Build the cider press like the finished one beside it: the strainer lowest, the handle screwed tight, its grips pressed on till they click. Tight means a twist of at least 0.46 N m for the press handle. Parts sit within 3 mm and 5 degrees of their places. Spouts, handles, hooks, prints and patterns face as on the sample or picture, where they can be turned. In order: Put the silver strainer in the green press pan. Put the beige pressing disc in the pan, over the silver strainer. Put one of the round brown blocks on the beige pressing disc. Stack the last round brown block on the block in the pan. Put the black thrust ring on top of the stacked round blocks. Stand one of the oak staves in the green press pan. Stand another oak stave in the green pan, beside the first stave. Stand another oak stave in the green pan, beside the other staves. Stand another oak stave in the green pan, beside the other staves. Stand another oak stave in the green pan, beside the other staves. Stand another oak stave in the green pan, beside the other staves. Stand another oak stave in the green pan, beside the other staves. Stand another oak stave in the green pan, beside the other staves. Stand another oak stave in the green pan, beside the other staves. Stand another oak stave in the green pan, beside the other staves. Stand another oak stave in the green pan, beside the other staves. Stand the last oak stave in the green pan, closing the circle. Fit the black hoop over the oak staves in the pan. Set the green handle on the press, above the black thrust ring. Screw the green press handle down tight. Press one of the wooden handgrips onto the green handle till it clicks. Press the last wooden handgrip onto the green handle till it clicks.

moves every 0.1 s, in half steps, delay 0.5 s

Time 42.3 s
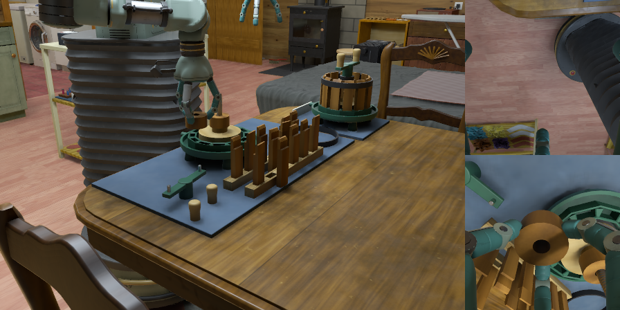C522 R478580517500600499526500596047t500469646i526515646m472516646e412515496 L523541670500600500480500402142t500582647i571459647m429459647e506485738

R526500561
R514502531
R502500510502500499500
hold
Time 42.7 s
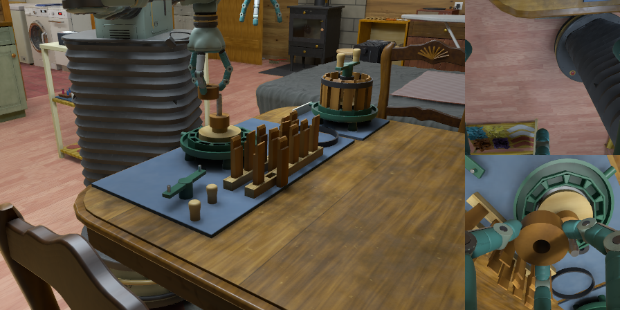C522 R485567532500600499526501596047t500469646i526515646m472516646e426508497 L523541670500600500480500402142t500582647i571459647m429459647e506485738

hold
hold
hold
R497504499
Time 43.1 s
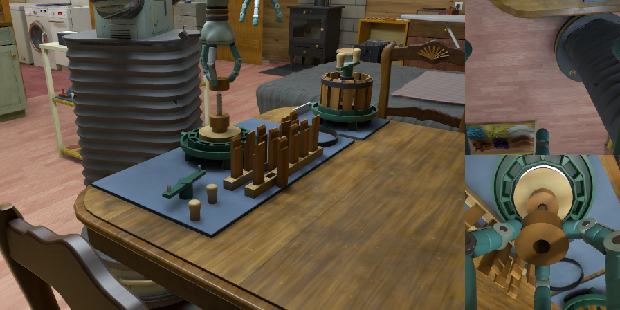C522 R490567542500600499526501596047t500469646i526515646m472516646e434507499 L524541670500600500480500402142t500582647i571459647m429459647e506485738

R495512498499500498500
R495520498
R495526498
R497536499499500498500i482493493m520489492
R497548499
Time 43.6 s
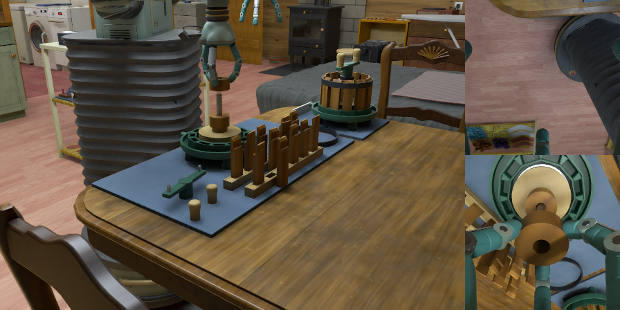C522 R490567542500600500526500596047t500469646i526515646m472516646e434507499 L523541670500600500480500402142t500582647i571459647m429459647e506485738

R498558501
R498564501
R498556501e512516503
R497542499
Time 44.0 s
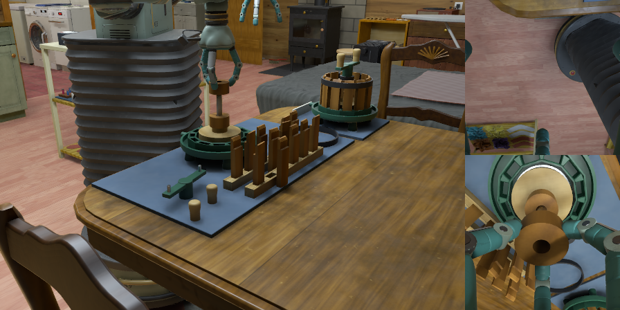C522 R490570542501600500526500596047t500469646i526515646m472516646e434509499 L523541670500600500480500402142t500582647i571459647m429459647e506485738

R497522499
hold
hold
hold
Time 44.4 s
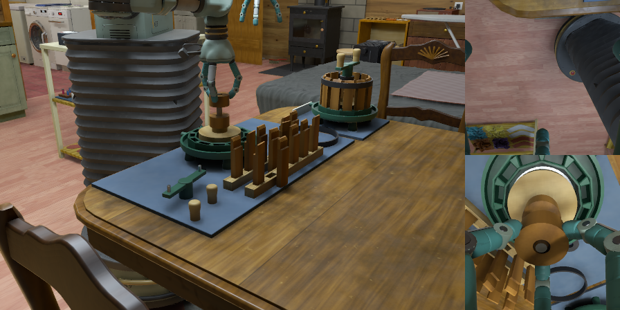C522 R489580542501600499526500596047t500469646i526515646m472516646e434513499 L523541670500600500480500402142t500582647i571459647m429459647e506485738

R498498501t500511497i486495496m515492495
Rt500504499i495498499m505497499
Rt500499500i501500500m499500500
Rt500498500i502501500m498501500
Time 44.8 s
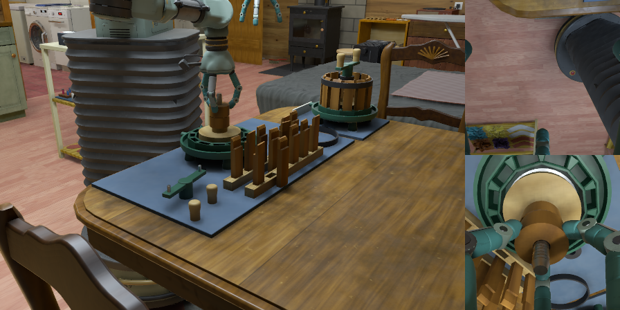C522 R489586542501600499526500596047t500469646i526515646m472516646e435514499 L523541670500600500480500402142t500582647i571459647m429459647e506485738

Rt500497500i503501500m498501500
Rt500496500i503502500m497502500
Rt500495500i505503500m496502500
Rm498501500
Ri504502500m499501500
hold
R497496499
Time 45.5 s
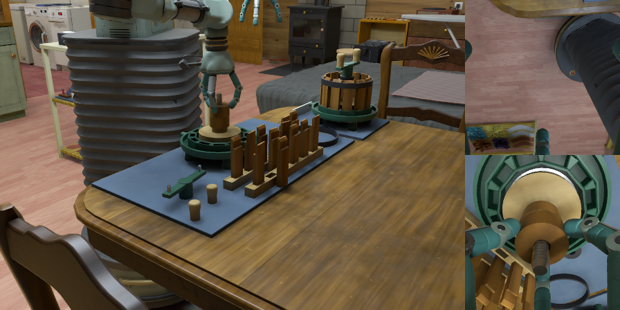C522 R489586542501600499526500596054t500465646i529517646m469518646e435514499 L523541670500600500480500402142t500582647i571459647m429459647e506485738

R499484498
R499466498
R500436500
R499412503
R507400510500496500500
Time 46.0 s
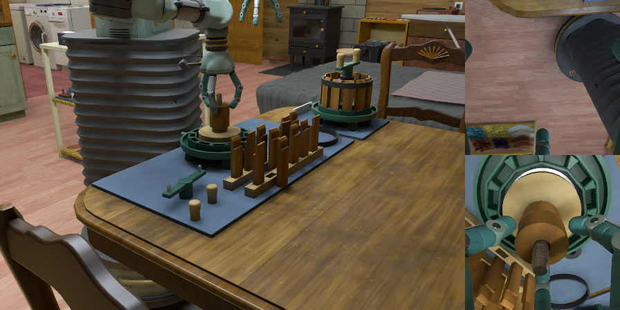C522 R489586542501600499526500596061t500461646i533520646m467520646e435514499 L523541670500600500480500402142t500582647i571459647m429459647e506485738

R518404520498492501500
R543434544498484501500t500504500i495497499m505497499
R565470564501474502500t500501500i499499500m501499500
R577512576501468502500t500505500i493496499m507496499e610486546
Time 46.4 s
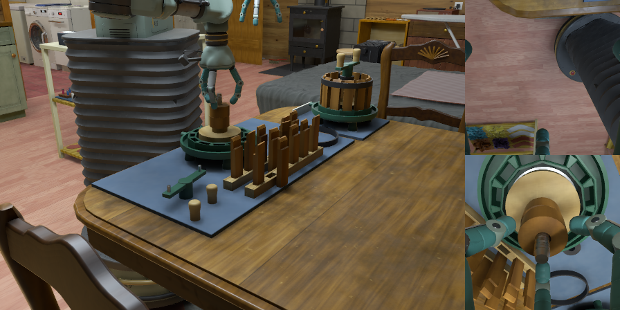C522 R490579541501600499526500596062t500461646i534520646m467520646e434511499 L523541670500600500480500402142t500582647i571459647m429459647e506485738

R577542576501464502500t500499501i501500501m499500501
R567574568500464500500
R557594562502464499500
R551610553502464499500t500499500m498501500
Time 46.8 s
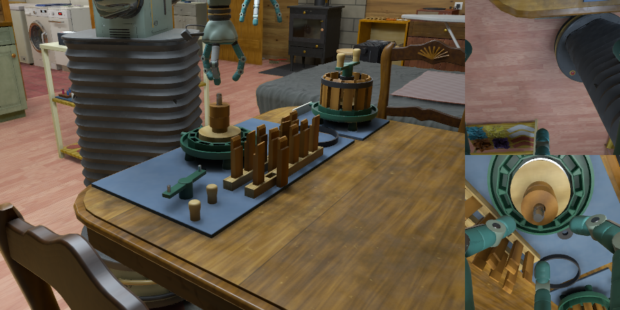C522 R494565546501600499521501598058t500463646i532519646m468519646e443504502 L523540670500600500480500402142t500582647i571459647m429459647e506485738

R546616547502466499500
R537618536502474499500
R525616526502480499500
R513610514
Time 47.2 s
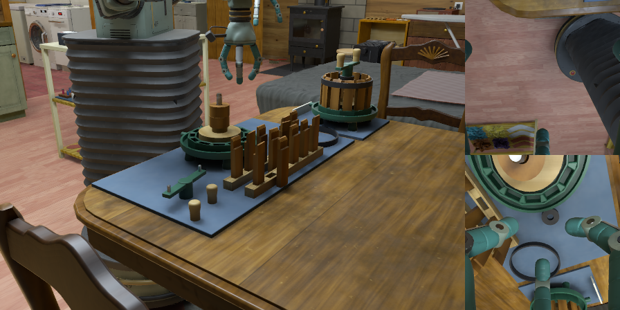C522 R507573559500600499500501600056t500463647i531518647m469518647e460507510 L524541670500600500480500402142t500582647i571459647m429459647e506485738

R503602505e517558518
R500580500
R497556499
R499530498
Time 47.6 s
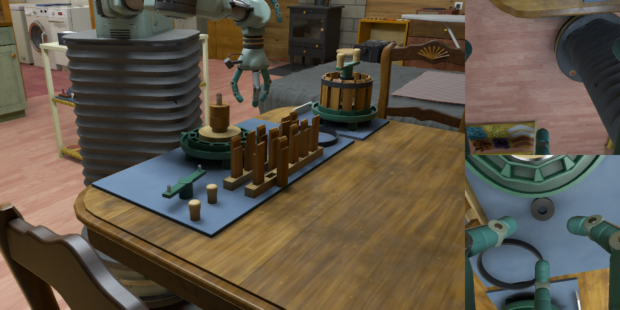C522 R515590566499600500483500598058t500463647i532518647m468518647e468516516 L523541670500600500480500402142t500582647i571459647m429459647e506485738

R497512499
hold
hold
hold
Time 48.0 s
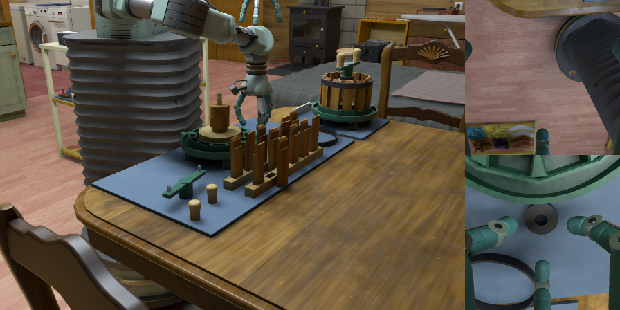C522 R516608568499600500478500598058t500463647i532518647m468519647e472526519 L523541670500600500480500402142t500582647i571459647m429459647e506485738

hold
hold
R496498497
hold
